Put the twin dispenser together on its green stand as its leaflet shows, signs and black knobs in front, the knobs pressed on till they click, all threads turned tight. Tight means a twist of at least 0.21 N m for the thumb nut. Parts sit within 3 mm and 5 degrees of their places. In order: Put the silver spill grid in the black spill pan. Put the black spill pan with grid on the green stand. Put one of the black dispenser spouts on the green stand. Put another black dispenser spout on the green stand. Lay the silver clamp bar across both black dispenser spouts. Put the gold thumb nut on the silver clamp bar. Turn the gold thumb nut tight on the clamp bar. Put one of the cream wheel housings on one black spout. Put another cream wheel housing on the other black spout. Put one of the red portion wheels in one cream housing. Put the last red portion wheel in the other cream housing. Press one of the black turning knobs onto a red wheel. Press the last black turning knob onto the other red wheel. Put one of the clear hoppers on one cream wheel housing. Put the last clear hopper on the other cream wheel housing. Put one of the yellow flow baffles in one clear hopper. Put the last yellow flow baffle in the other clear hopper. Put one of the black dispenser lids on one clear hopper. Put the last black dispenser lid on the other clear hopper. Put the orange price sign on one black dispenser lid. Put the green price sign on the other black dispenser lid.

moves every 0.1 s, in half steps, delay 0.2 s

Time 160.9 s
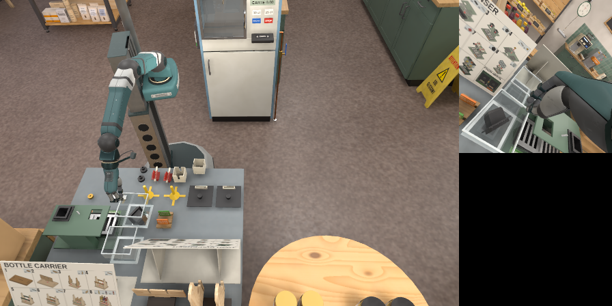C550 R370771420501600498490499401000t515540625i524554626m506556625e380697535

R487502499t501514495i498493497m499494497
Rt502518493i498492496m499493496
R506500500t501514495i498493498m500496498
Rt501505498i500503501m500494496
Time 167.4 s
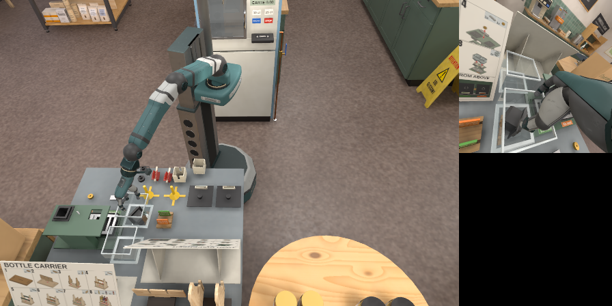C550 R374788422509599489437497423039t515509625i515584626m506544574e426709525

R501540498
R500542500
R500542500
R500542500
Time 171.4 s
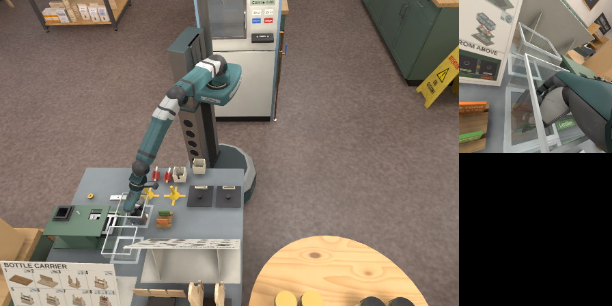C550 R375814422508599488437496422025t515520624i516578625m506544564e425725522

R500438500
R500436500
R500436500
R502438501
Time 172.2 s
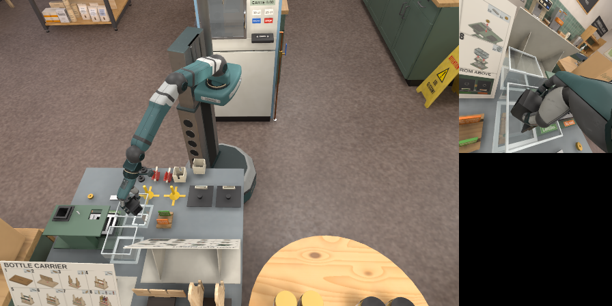C550 R375791422508599488437495422026t515521624i516578625m506545563e426709526

R500436500
R500442500
R500462500
hold
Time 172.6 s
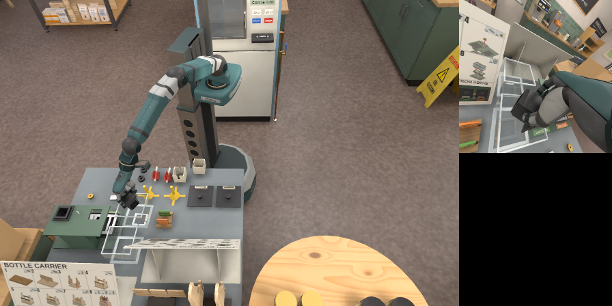C550 R375778422508599488437495422026t515521624i516578625m506545563e427703527

R500498500
hold
hold
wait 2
R530496526503494503500
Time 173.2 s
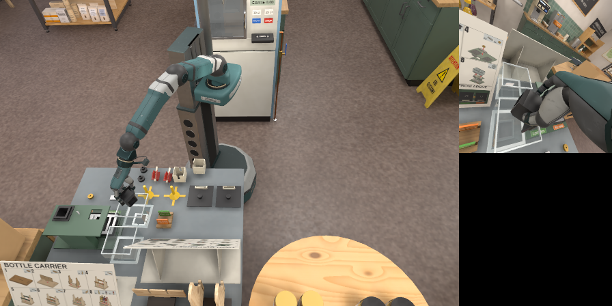C550 R375773422508599488437496422026t515521624i516578625m506545563e428701528

R559494554508486507500
R575488569508480509500
R574490568509480508500t503519496i501482497
R571494565509480508500
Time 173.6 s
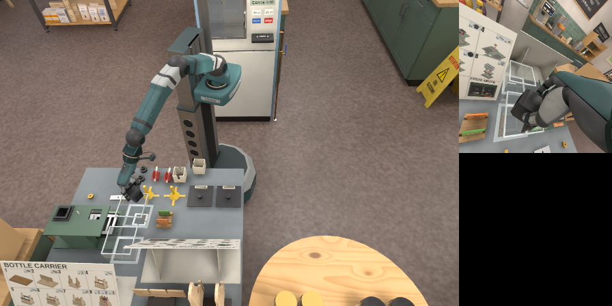C550 R382772429505599491442496418026t515521624i516578625m506545563e431692531

R574494565511478509500
R575492566511478509500
R575492566510478506500
R575492566510478506500
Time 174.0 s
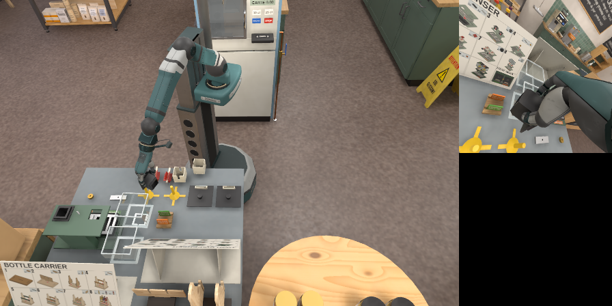C550 R395771441500600496454497411026t517521624i515578625m506545563e439677540

R571494562509478508500
R545496540506486505500t500519495
R518498516
R503500500
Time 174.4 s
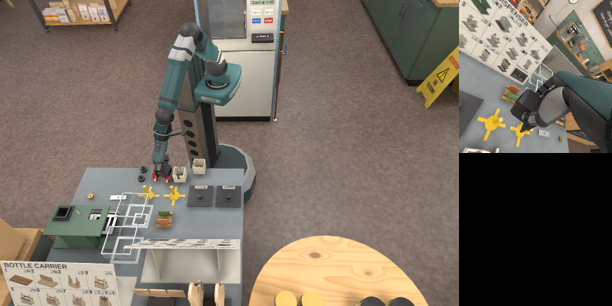C550 R411769456494600502470500405026t517521624i515578625m506545563e446667550

hold
hold
hold
B499500501
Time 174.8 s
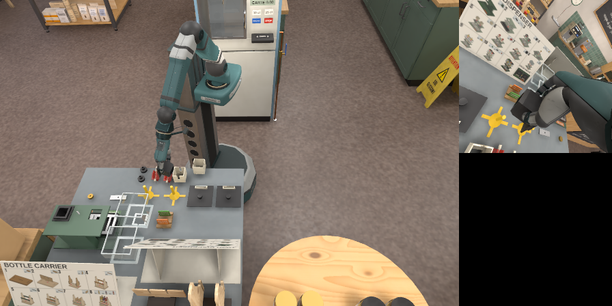C550 R412769457494600502470500405026t516521624i515578625m506545563e447666551

B496500502
B492500504
B487500505
B482500506
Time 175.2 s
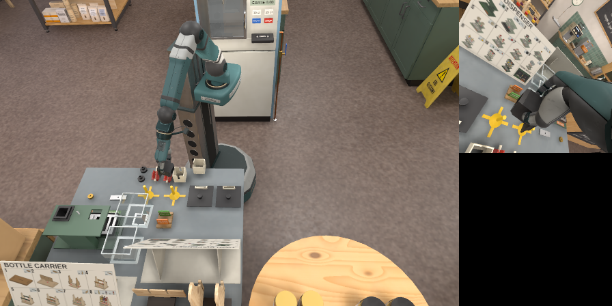C550 R412769457494600503471501404026t516521624i515578625m506545563e447666551

B478500507
B474500509
B469500511
Rt499519496 B464500512
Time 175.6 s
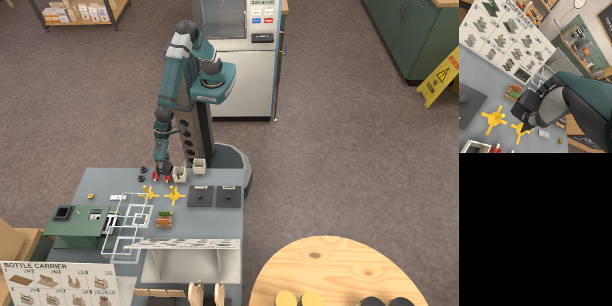C550 R410769458494600502474501403026t516521624i515578625m506545563e442666553

B460500514
B457500517
B453500520
B449500523
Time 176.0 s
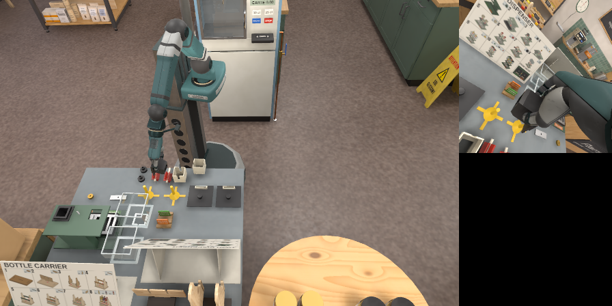C550 R403769461494600502480501402026t515521624i515578625m506545563e431666557

R500500500 B445500526
B442500529
B440499532
B437499535
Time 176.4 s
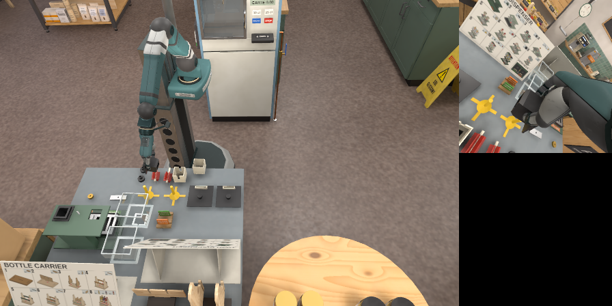C550 R393769464494600501487501401026t514521624i515578625m506545563e414666562

B434499536
B430499537
B429498540
B427498542
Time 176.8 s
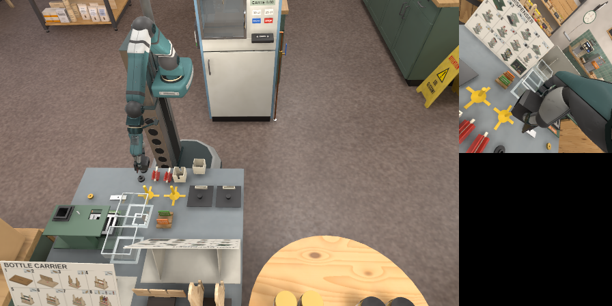C550 R381769466493600501497501400026t514521624i515578625m506545563e393666566

B425498542
B423498542
B423497543
Rt502519496 B422497544
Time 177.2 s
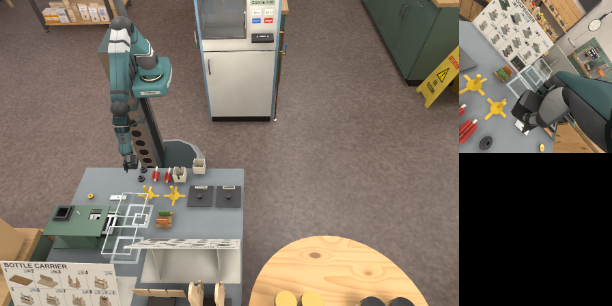C550 R368769468493600500508501400026t514521624i515578625m506545563e369666569

R503500500 B421497543
B420497542
B420497543
B420497543
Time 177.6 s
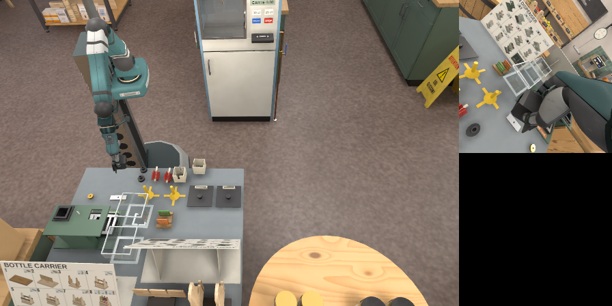C550 R354769468493600499521501402026t515521624i515578625m506545563e343666568

B421497542
B422497542
B423497541
B424497541
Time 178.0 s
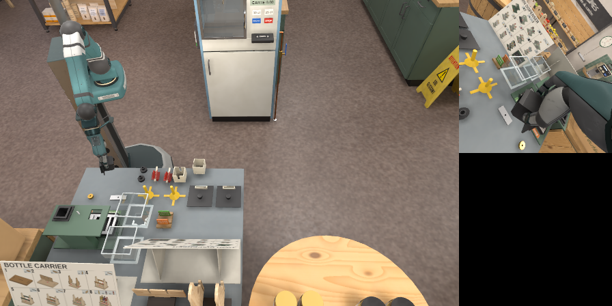C550 R341769467494600499531501405026t515521624i515578625m506545563e316666564

B425497540
B427497539
B429497537
B432497536
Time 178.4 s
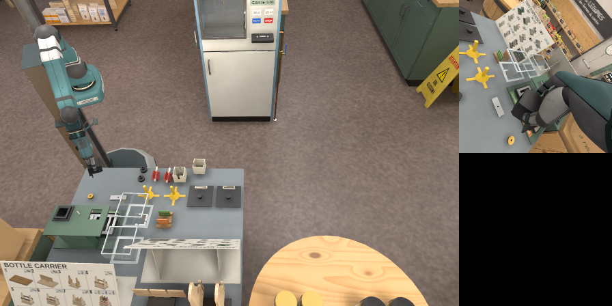C550 R326769463494600498543501410026t515521624i515578625m506545563e291666557

B434497534
B437498533
B439498531
B443498530
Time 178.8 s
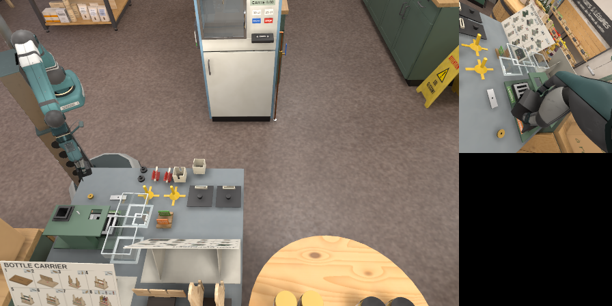C550 R315769459494600497553501415026t515521624i515578625m506545563e269666548

B446498529
R500498500 B450498526
B453499524
B457499521
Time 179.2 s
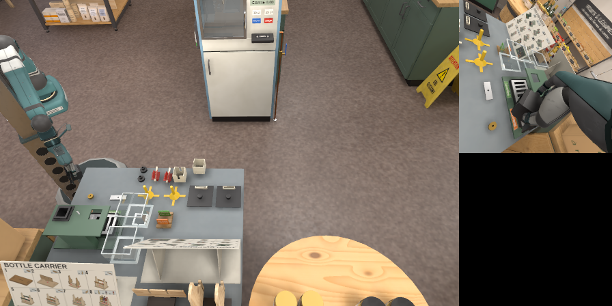C550 R306769454494600497560501420026t515521624i515578625m506545563e252666539

B461499520
B465499519
R500500500 B470499516
B474499513
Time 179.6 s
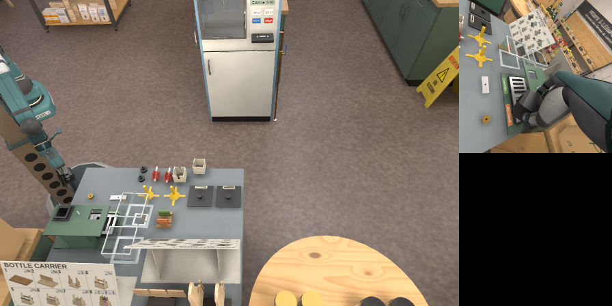C550 R299769450495600496565501424026t515521624i515578625m506545563e239666531

B479499510
B483499508
B488499506
B492499504
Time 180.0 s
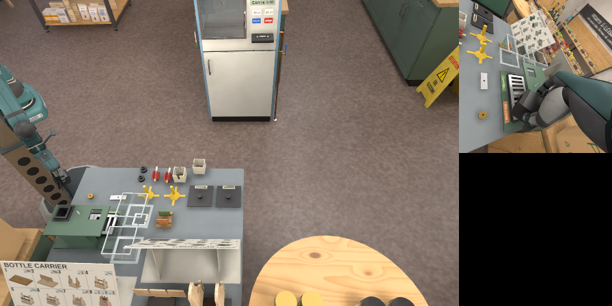C550 R295769447495600496568501426026t515521624i515578625m506545563e232666526

hold
hold
hold
hold
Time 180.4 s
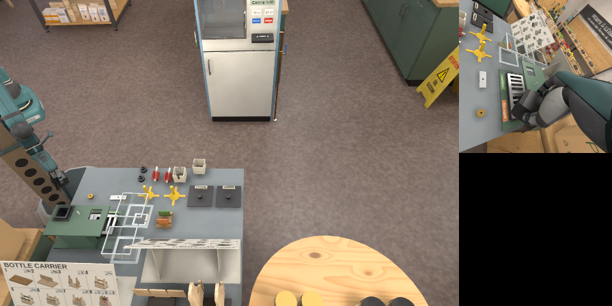C550 R293769446495600496568501427026t515521624i515578625m506545563e229666524

hold
hold
hold
hold
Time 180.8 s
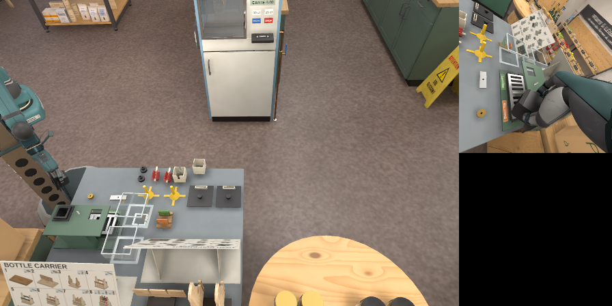C550 R293769446495600496568501427026t515521624i515578625m506545563e229666524

hold
R511500491490490502500
R520502480479480503500
R527502476473474503500
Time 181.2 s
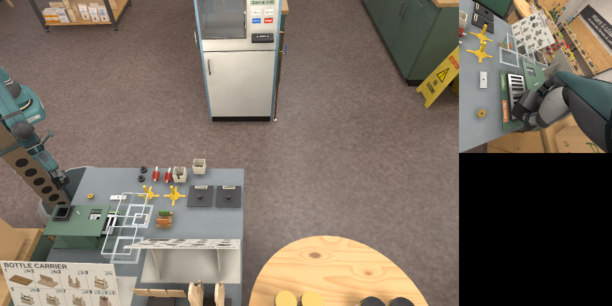C550 R294769446495600496569500427026t515521624i515578625m506545563e229666524

R527502476472474505500
R527504476472476505500
R527504476472476505500
R527504476471476506500
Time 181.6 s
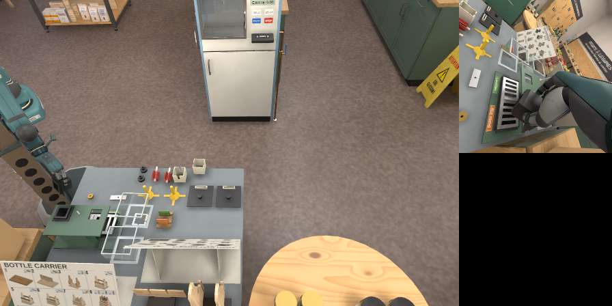C550 R299770441494597476581491442026t515521624i515578625m506545563e232668522

R524504476471478506500
R524504476471478506500
R527504476471480506500
R527504476469480508500
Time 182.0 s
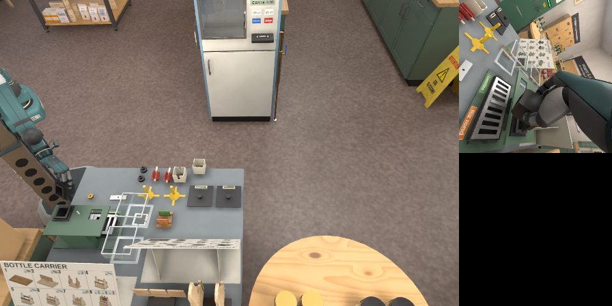C550 R304770435496590456590484458026t515521624i515578625m506545563e235671520

R525506477469480508500
R525506474466482508500
R525504474466484508500
R525506474468484509500
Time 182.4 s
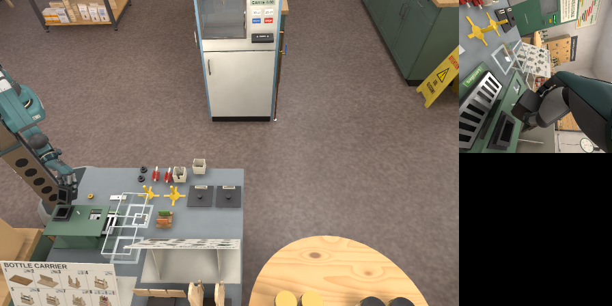C550 R310771429498578437595482475026t515521624i515578625m506545563e238675517

R527506476468486509500
R527506473466486508500
R525506474465486509500
R525506474465488509500
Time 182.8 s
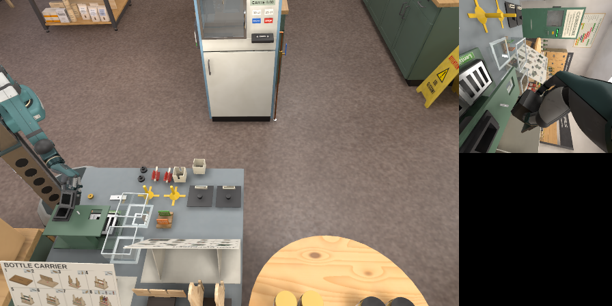C550 R315772423502562421598484490026t515521624i515578625m506545563e242680514

R525506474465490509500
R527508473465490509500
R528510471465492509500
R533518465465492509500
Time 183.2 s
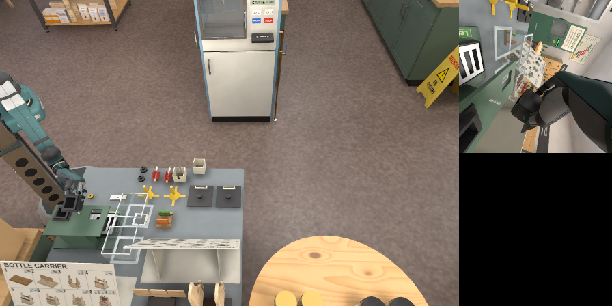C550 R321772416506540409600490502026t515521624i515578625m506545563e246687510

R538528459467494511500
R546548450476496509500
R548558449486498504500
R532544467
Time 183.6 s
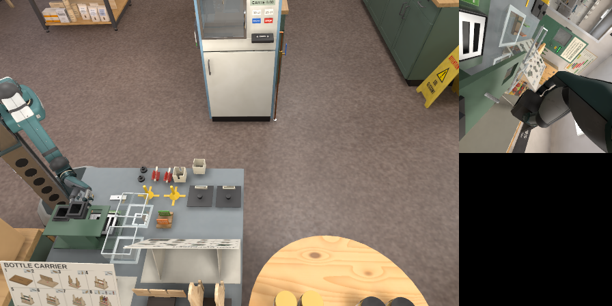C550 R328776408508519402600499508026t515521624i515578625m506545563e251700505

hold
hold
hold
hold
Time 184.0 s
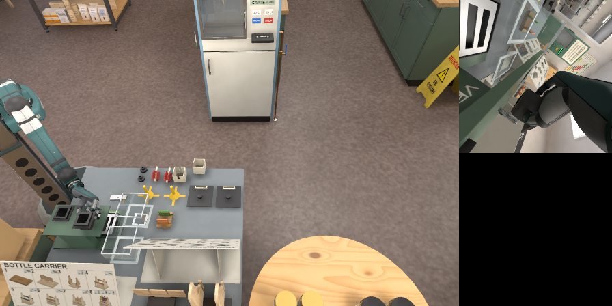C550 R333783402508515401600500508026t515521624i515578625m506545563e255714501

hold
hold
R500500500
hold
hold
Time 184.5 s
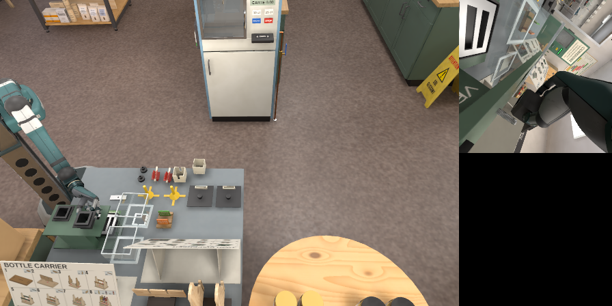C550 R334783402508515402600500509026t515521624i515578625m506545563e255714501

hold
hold
hold
R498498499
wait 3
R500512497
R498524496499500502500
R498526496
R500516500499500502500
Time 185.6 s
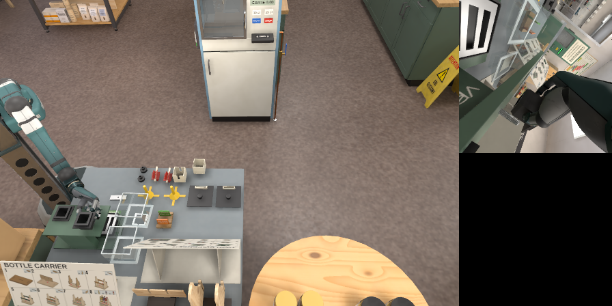C550 R333784402508515402600500508026t515521624i515578625m506545563e255715501

R499508502
hold
R500500500
hold
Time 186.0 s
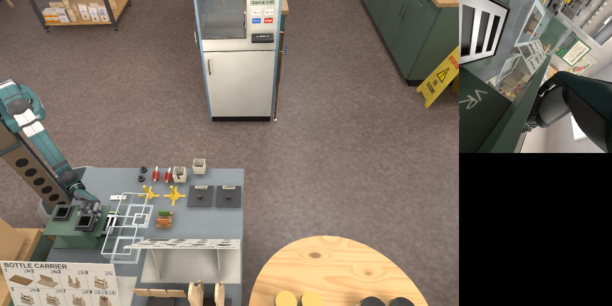C550 R333787402508514401600501508026t515521624i515578625m506545563e255718500

hold
Rt501510498i501491499
Rt500501500i500500501
Rt500498500i500502500
Rt500496500i500503500
Rt500487500i500509500m500499503
Rt500475499i501522499m500500506
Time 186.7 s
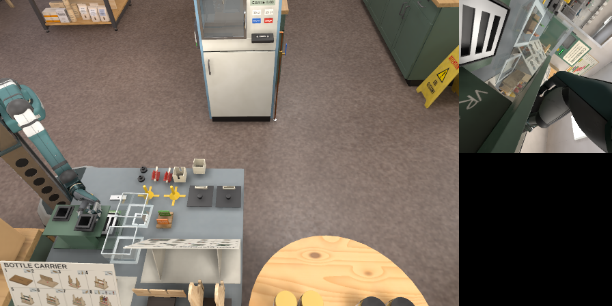C550 R333787402508515401600501508029t515519624i514581626m506545563e255718500

Rt500474499i501519499m500500506
Ri501513498m500500506
Ri500504499m500499505
Rm500499504
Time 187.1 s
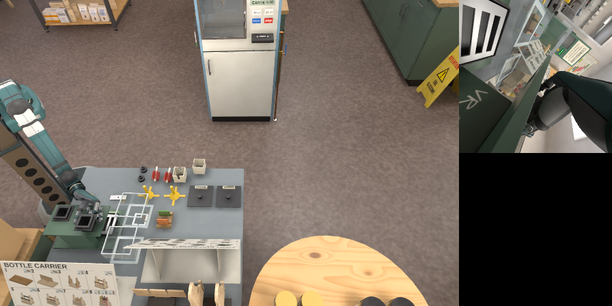C550 R333787402508515401600501508065t515493624i515602625m506544569e255718500

hold
hold
R499490504
R499472513
R500456518500498500500
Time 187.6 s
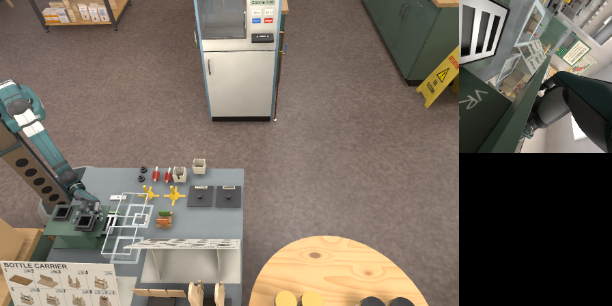C550 R333787402508515401600501508069t515489623i515604624m506543574e255718500

R498452520
R497454519
R497454519500498500500
R498462514
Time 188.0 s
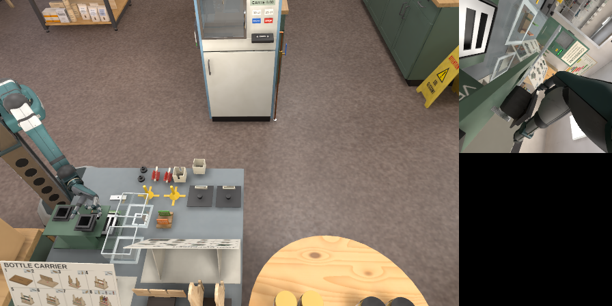C550 R333780405509514401600501509069t515489623i515604624m506543574e254710502

R499480507
hold
R498500499
hold
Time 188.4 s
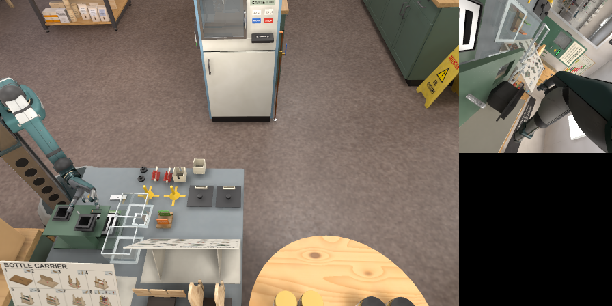C550 R333773408510514402599501510069t515489623i515604624m506543574e253703505

Ri501500500m500500501
Ri503500500m499501512
Rt500499500i506501500m498511532
Ri507502500m499539547
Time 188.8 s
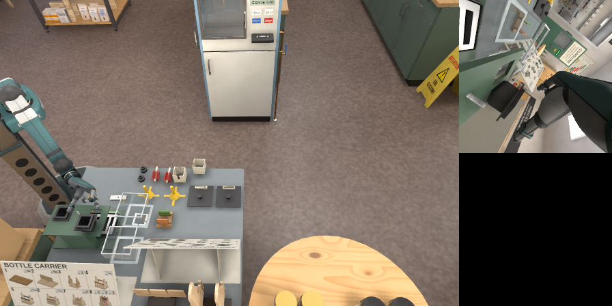C550 R333773408510514402599501510069t515489623i515604624m506543574e253703505

Rt500499500i506502500m501559537
Rm502545517
Rm502527502
Rm501511499
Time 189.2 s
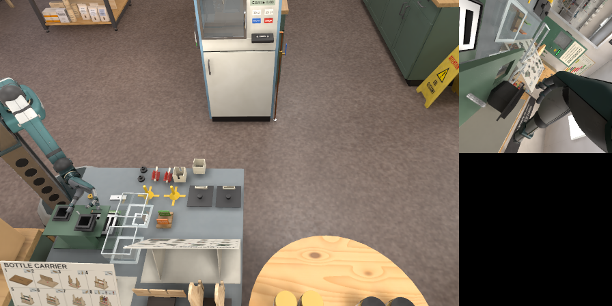C550 R333773408510514402599501510089t515488623i523606624m505578623e253703505

hold
R500498503508500497500t500512501i500488501m500489500
R503492508522502493500t500514501m500488500
R505486512533504489500t500507501i500489500m500488500
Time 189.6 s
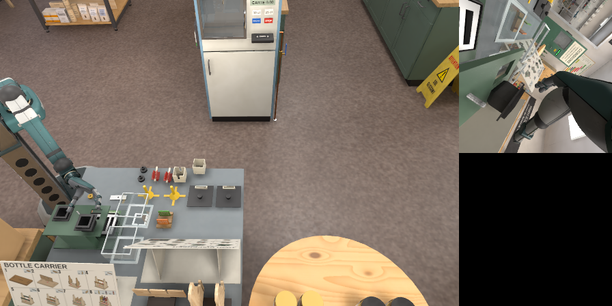C550 R333773408510514402599501510096t515488623i524606624m507606625e253703505

R505486512537506488500t500504500m500495500
R505488512537508488500t500504500i500499500m500499500
R506490511536508489500t500511501i500497501m500497500
R506488511536508489500t500502500i500498500m500498500
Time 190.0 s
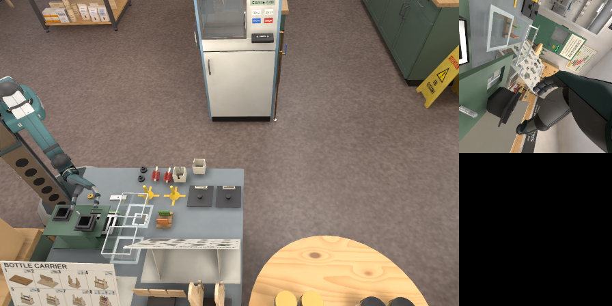C550 R333771410509533406599493507077t515500625i524592625m507592625e252698506

R506488511536510489500t500498500i500499500m499500500
R506486511535512488500i500501500m500501500
R505488512536512489500
R506488511535514491500
